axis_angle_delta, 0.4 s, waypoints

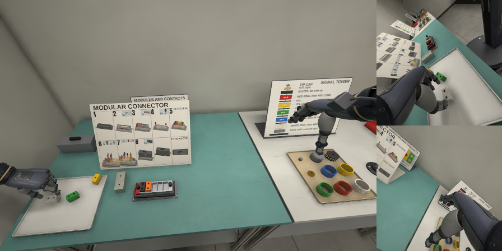R 408 -364 337, 0 0 -100, 100 0 0, 96, tips 15 -12 123, 21 106 124, 4 106 125, -13 107 122, -28 104 102. L 445 485 60, 0 -1 -100, -7 100 -1, 29, tips 15 -17 124, 15 -77 125, 7 -44 74, -10 -40 66, -21 -39 60. Base. Head -6 43. Camera 133 -8 655, 73 -7 -68, -10 -99 0

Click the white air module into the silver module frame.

right position: 0.0 -0.1 0.0
left position: 0.0 0.7 -0.3; rotation: 0.34 -0.04 -0.94 1.8; gripper: 2.8; thumb: 0.0 0.0 0.0; index: 0.0 0.0 0.0; middle: 0.0 0.0 -0.1; ring: 0.0 -0.1 -0.1; little: 0.0 0.0 -0.1
base: 0.0 0.0 0.0
